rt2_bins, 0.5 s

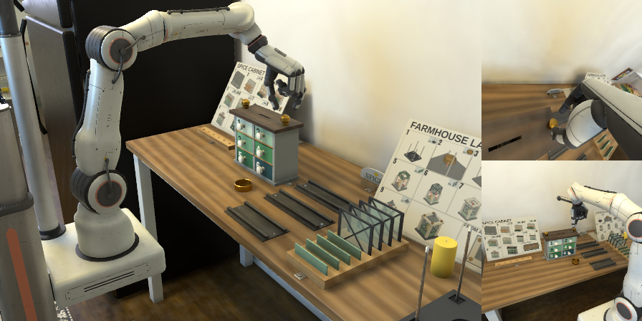R 664 -6 267, 1 0 -100, 71 -70 1, 21, tips 21 37 177, 22 96 178, 9 62 105, -14 57 94, -30 56 85. Base. Camera -218 -1162 694, 48 78 -39, 85 -53 -2

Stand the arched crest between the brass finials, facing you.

0 128 128 130 128 128 128 169 128 111 130 129 148 131 126 129 150 128 128 128 128 128 128 128 128 128
